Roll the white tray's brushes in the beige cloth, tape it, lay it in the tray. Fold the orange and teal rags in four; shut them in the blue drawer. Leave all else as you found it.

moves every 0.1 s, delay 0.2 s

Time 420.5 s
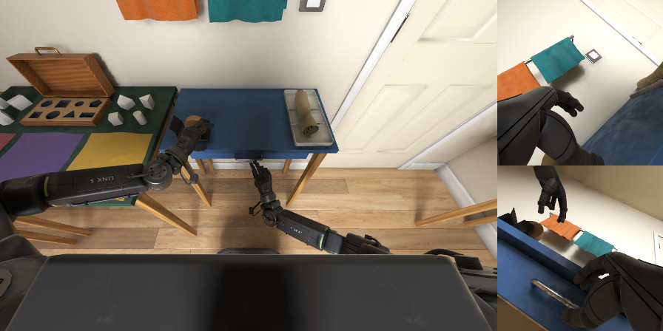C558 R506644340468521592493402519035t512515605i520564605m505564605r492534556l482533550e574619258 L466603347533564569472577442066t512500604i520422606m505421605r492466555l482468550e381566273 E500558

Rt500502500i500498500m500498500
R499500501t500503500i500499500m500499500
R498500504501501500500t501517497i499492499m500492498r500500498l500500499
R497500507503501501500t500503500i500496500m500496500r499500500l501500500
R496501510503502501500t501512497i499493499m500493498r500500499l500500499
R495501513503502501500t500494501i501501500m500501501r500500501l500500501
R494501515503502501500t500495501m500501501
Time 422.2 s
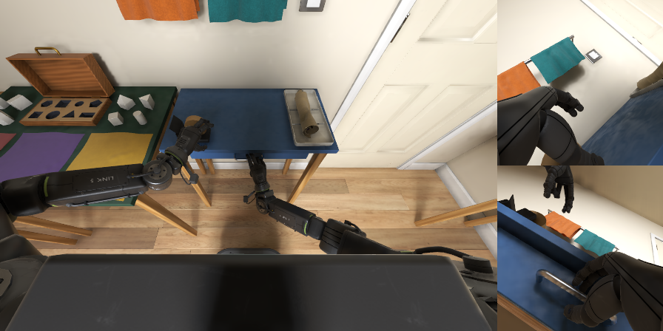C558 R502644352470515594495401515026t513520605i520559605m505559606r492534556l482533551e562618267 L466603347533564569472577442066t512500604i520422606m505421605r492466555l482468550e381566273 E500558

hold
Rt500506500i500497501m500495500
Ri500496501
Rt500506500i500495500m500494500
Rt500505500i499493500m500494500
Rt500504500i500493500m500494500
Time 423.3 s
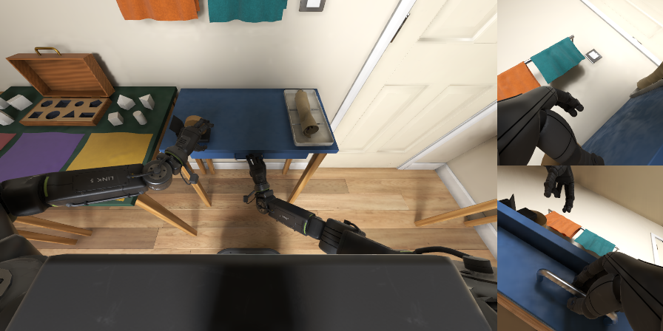C558 R502645352470516594495401515002t513531605i520547606m505546606r492534556l482533551e562618267 L466603347533564569472577442066t512500604i520422606m505421605r492466555l482468550e381566273 E500558

Rt502521490i496485494m499491494r500500498l500500498
Rt505535478i493478489m498484489l501500498
Rt507540470i492475485m498482486r500500497
Rt506537473m499485489l501500498
Ri492475486m499489492r500500498
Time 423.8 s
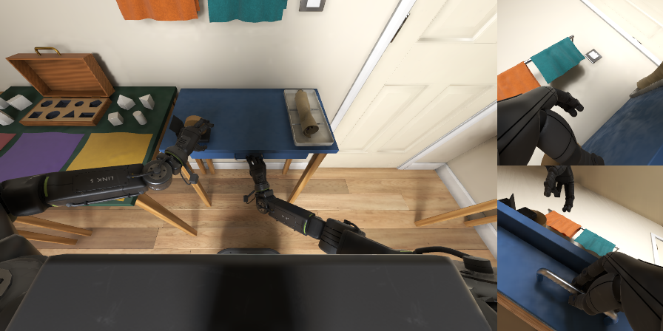C558 R502645352470516594495401515000t514537603i522545606m504537602r492534554l482533549e562618267 L466603347533564569472576442066t512500604i520422606m505421605r492466555l482468550e381566273 E500558

Rt505534475m499491494r500500498l500500498
Rr500500498l500500498
Rr500500498 L501499498
R500497494
R500497491r500500498l500501498
R501497488
R501497483
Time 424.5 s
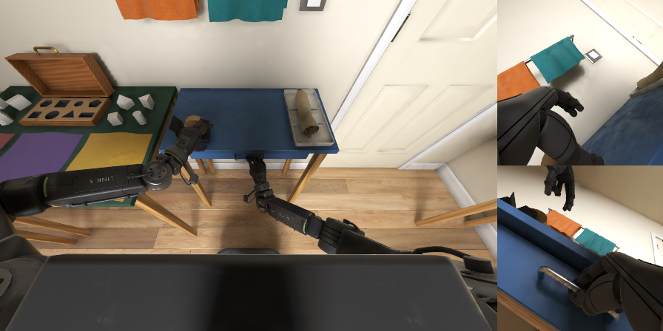C558 R502645352470516594495401515000t514538603i520544606m504534600r492533550l482533545e562618267 L466603347533564569472576442066t512500604i520422606m505421605r492466555l482468550e381566272 E500558

R501497480r500501499l500501499
R500497478
R500497478
R501497477
R501497477m499492494r499501499l500500499
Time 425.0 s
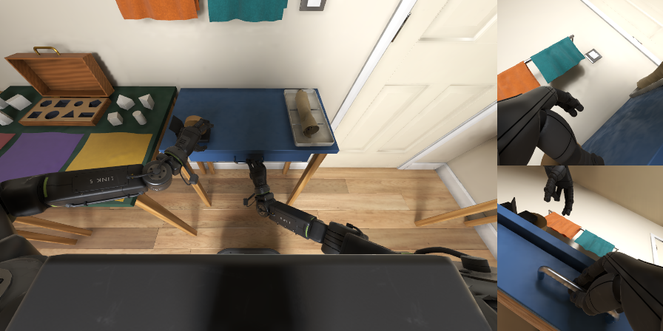C558 R502645347470516594495401515000t514538603i520544606m504534600r492534548l482535544e565619263 L466603346533564569472576442066t512500604i520422606m505421605r492466555l482468550e381566272 E500558

R501498476
R501497476
R501498476
R501498477
R501498477
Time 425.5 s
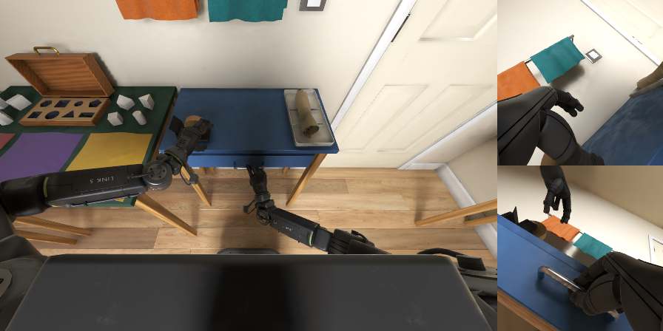C558 R502645339470516594495401515000t514538603i520544606m504534600r491535547l482535543e568620258 L466603347533564569472576442066t512500604i520422606m505421605r492466555l482468550e381566272 E500558

R500498477
R501498476t504534475i492475485r500501499
R501498476
R501498476
R501498476
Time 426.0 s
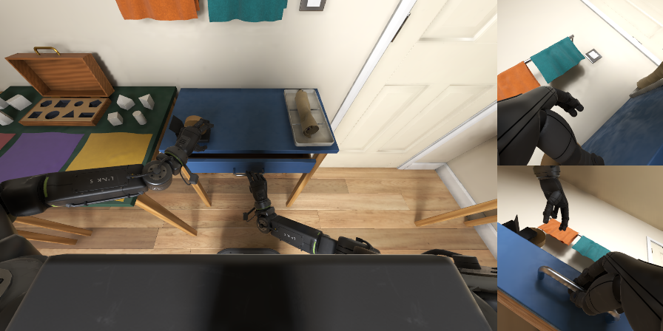C558 R502645332470516594495401515000t514538603i520544606m504534600r491535547l482535543e570620254 L466603347533564569472576442066t512500604i520422606m505421605r492466555l482468550e381566272 E500558

R501498476
R501498476
R501498477m499493496
R501498477
R501498476
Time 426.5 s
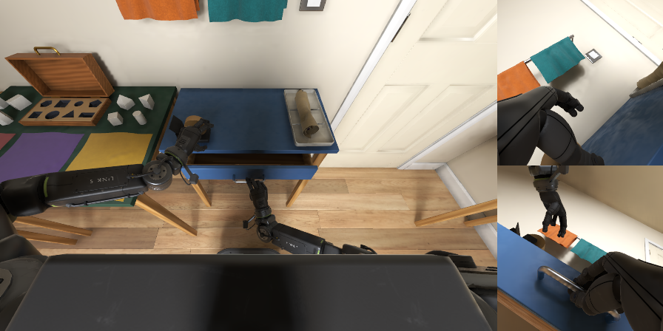C558 R502645325470516594495401515000t514538603i521544605m504534600r491536547l482535543e572621250 L466603347533564569472576442066t512500604i520422606m505421605r492466555l482468550e381566273 E500558

R501499477
R500499479e502501484
R500499482e500502483
R501499485t503534476m499492495e499502484
R501499488
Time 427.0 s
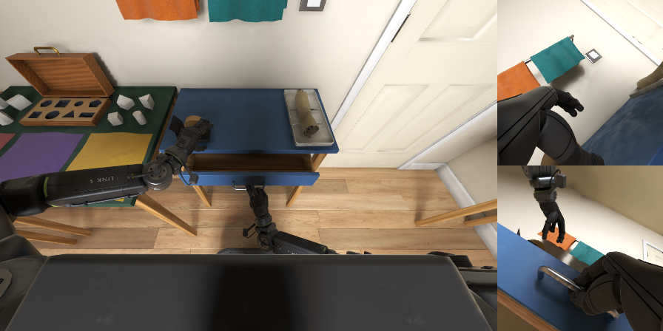C558 R502645318470516594495401515000t514538603i521544605m504534601r491536547l482535543e573621245 L466603347533564569472576442066t512500604i520422606m505421605r492466555l482468550e381566273 E500558

hold
hold
hold
R501499489
R501499484
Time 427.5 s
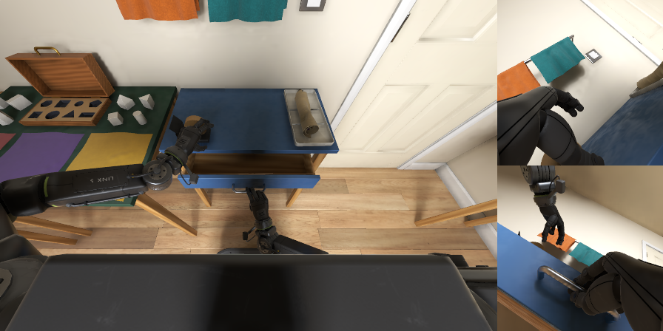C558 R502645316470516594495401515000t514538603i521544606m504534601r491536547l482535543e573621243 L466603347533564569472576442066t512500604i520422606m505421605r492466555l482468550e381566273 E500558

R501499480
R501499479
R501499479
R501499479
R501499479
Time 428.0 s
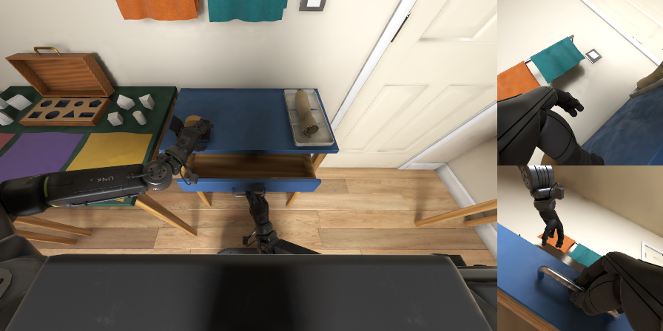C558 R502645311470516594495401515000t514538603i521544605m504534601r491536547l482535543e574621240 L466603347533564569472576442066t512500604i520422606m505421605r492466555l482468550e381566273 E500558

R501499479
R501499479t502533476e501499486
R501499479e500499483
R501499479e499499482
R501499480e500499483
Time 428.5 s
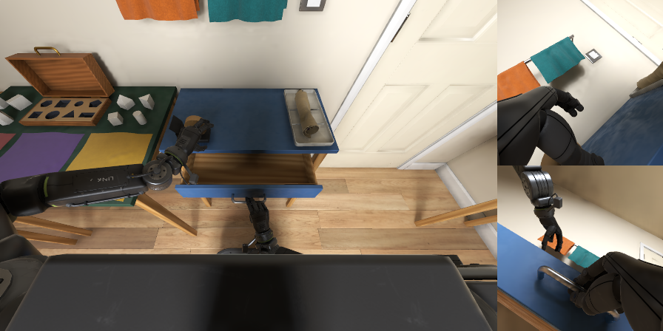C558 R501645305470516594495401515000t514538602i521544605m504534601r491536547l482535543e574621235 L466604347533564569472576442066t512500604i520422606m505421605r492466555l482468550e381566273 E500558

hold
R501499489
hold
hold
hold
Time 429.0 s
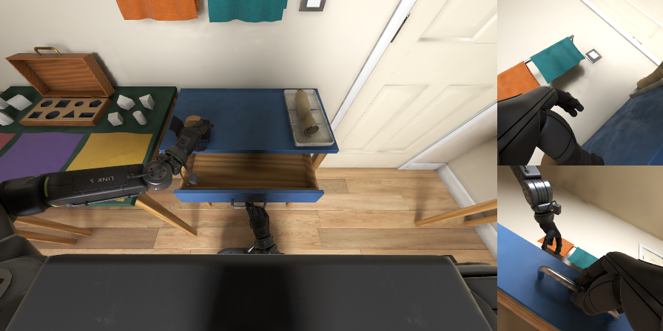C558 R501645301470516594495401515000t514538602i521544605m504534601r491536547l482535543e574621232 L466604347533564569472576442066t512500604i520422606m505421605r492466555l482468550e381566273 E500558

R501499491
R501499487
R501499484
R501499483t501533477i492475485m499493495
R501499483
R501499484
R501499487
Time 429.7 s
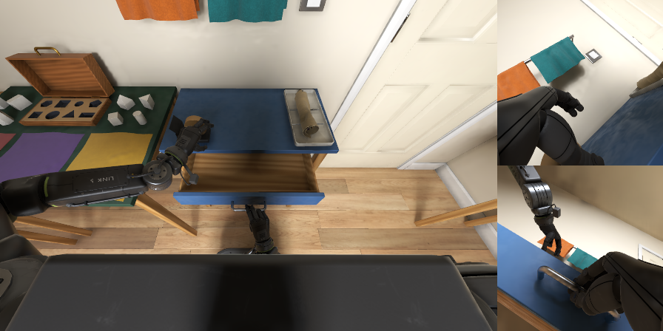C558 R501645297470516594495401515000t514538603i520544605m504534601r491536547l482535543e574620230 L466604347533564569472576442066t512500604i520422606m505421605r492466555l482468550e381566273 E500558

R501499490
hold
hold
hold
R501499491
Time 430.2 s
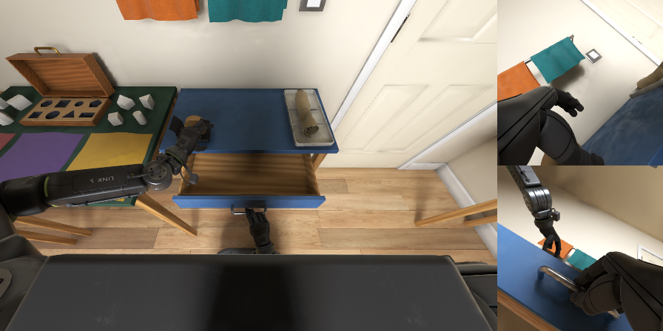C558 R501645295470516594495401515000t514538602i520544605m504534601r491536547l482535543e575620229 L466604347533564569472576442066t512500604i520422606m505421605r492466555l482468550e381566273 E500558

R501499488
R501499486
R501499485
R501499485
R501499485
hold
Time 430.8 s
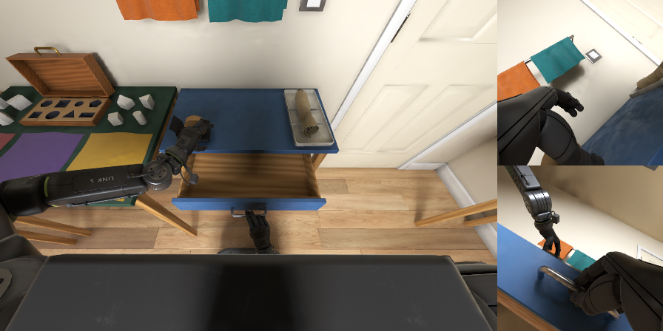C558 R501645292470516594495401515000t514538602i520544605m504534601r491536547l482535543e575620227 L466604347533564569472576442066t512500604i520422606m505421605r492466555l482468550e381566273 E500558

Rt500532478i492474485
R501499493
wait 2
R501499490
R501499487
R501499484
